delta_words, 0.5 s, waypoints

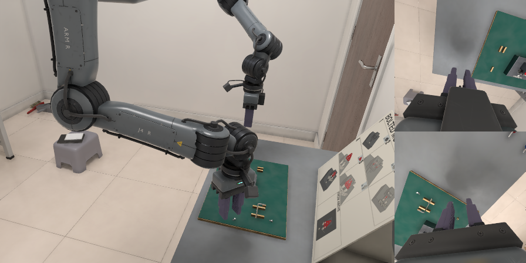R 102 555 580, 0 100 0, -88 0 -48, 30. L 203 507 986, 0 100 0, -22 0 -98, 20. Base. Camera 629, 2 49 87, 100 -3 0

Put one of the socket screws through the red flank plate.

R right 9 down 15 away 15 ccw 43 L near 1
